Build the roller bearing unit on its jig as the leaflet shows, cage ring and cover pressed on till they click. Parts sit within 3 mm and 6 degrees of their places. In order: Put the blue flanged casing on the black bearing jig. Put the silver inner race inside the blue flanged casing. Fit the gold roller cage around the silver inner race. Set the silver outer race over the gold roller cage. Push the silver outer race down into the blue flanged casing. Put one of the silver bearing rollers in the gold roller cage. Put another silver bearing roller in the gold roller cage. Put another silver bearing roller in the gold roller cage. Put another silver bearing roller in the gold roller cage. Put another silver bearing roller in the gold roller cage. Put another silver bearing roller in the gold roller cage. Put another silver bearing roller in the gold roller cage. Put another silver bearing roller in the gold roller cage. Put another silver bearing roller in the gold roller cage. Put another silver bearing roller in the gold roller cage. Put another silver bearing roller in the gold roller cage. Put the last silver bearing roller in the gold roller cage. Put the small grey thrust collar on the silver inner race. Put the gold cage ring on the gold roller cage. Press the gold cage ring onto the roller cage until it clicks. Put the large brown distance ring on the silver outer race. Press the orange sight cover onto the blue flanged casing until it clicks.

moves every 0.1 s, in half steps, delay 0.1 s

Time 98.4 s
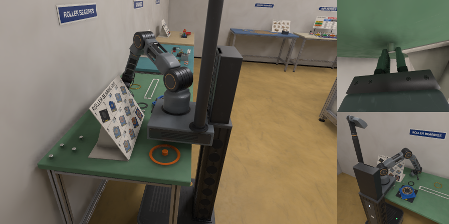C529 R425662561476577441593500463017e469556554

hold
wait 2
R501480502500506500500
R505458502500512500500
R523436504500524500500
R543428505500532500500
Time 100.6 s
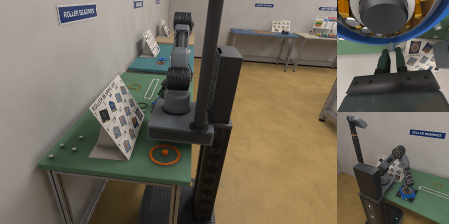C529 R494646567441576474541500409017e520530550

hold
hold
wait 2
R502508499
R501518497
R501522497
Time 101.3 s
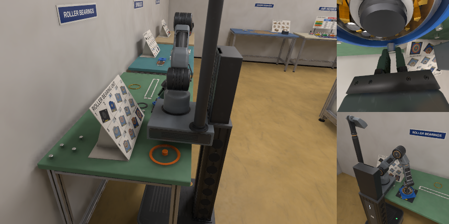C529 R494648567441576474540500408017e521531552

R500520500
R501520502
R500518500
R500512500
hold
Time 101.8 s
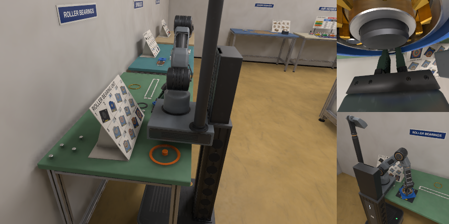C529 R494653567441576474540500408017e521535556

hold
hold
R500498500500500500510
R500500500500500500507
hold
R500500500
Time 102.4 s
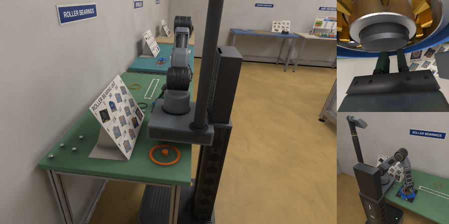C529 R494653567441576474540500408027e521535556

R500488500
R500470500
R499446498502496499500
R496420495503490497500
R487402490503486492500
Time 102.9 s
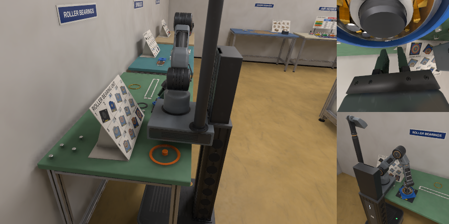C529 R494643567443577473543501410024e520527546

R479396485504482490500
R466400475505480491500
R452408465505478491500
R436424457505478491500
R423444447505478491500
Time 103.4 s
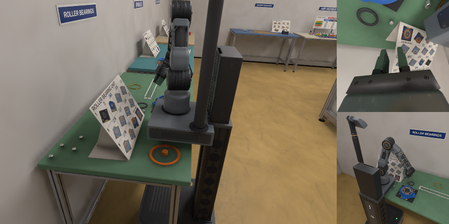C529 R481617558457584469560501420024e514514518

R422464445505478491500
R428480449505476491500
R439490444507474491500
R448492433512470491500
R455490414513468490500
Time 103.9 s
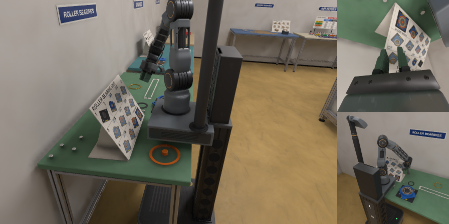C529 R465612542473591468577500436024e513513506

R461490401513468490500
R469490394512470491500
R474488392510474494500
R478488390509476494500
R482488389509478496500
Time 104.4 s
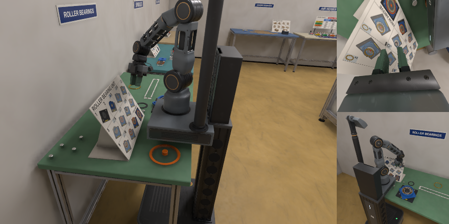C529 R458609517486595472589500455024e524513497

R484488388507480497500
R486488387507480497500
R487490387507482497500
R489490386506482498500
R490488388506484498500
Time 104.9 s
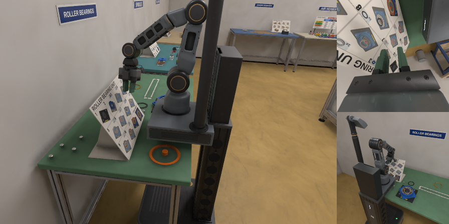C529 R454607488493598479596501471024e529514502

R492488387506484498500
R491488385506484498500
R493490384506486498500
R494490386506486498500
R496490386504486499500
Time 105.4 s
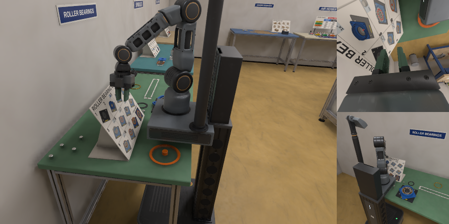C529 R452603455497599486599500486024e517512502

R496490386504486499500
R497490385506488498500
R497490385506488498500
R497490385504488500500
R498490387504488500500
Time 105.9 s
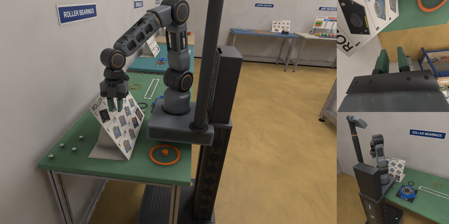C529 R451600426499600491600501497024e504514488

R498490387504488500500
R499492384504488499500
R499492384504488499500
R500492386504488500500
R500490386504488500500
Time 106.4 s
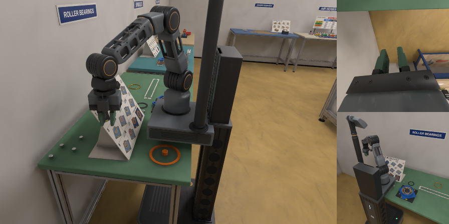C529 R451597399500600496600500507024e495523469

R501492388504490500500
R501492388504490500500
R501492399504490500500
R503494419503492501500
R501498448500496500500
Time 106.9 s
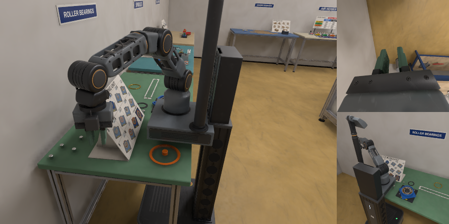C529 R451594372500600501599500515024e489541447

R502498471500498500500
R499500487
hold
hold
R500500500
hold
